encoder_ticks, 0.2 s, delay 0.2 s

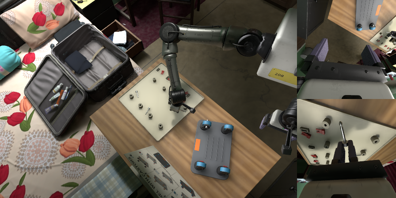R joints 33 85 -70 117 62 -62 123, 320 -476 107, 1 -8 -100, 99 11 0, 13. L joints 106 16 -83 114 109 -94 100, 368 -18 465, 0 0 -100, 0 -100 0, 94. Torso joints 462. Base. Camera 753 -222 1299, -31 -33 -89, -48 87 -15
2423,3017,1248,3379,2755,1342,3453,13,3256,2228,1104,3343,3287,979,3181,94,462,0,0,2048

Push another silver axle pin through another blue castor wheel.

2578,2866,1236,3343,2787,1196,3194,0,3256,2229,1104,3342,3287,979,3180,94,461,0,0,2048
